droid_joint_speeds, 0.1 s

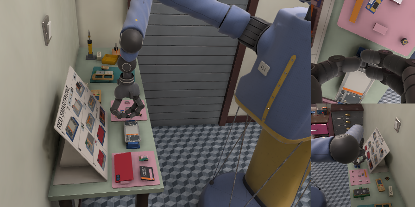R joints 113 41 -119 114 -70 11 -26, 698 -227 54, -1 1 -100, -99 -12 1, 4, tips 0 -16 159, 15 6 159, -15 15 161. Torso joints 585. Camera 997 709 800, -35 -75 -56, -92 38 7

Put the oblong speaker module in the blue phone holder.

[-0.11, -0.07, 0.03, -0.06, -0.01, -0.05, 0.50, 1.00, 0.000, 0.000, 0.000, 0.000, 0.000, 0.000, 0.000, 0.000, 0.000, 0.000]
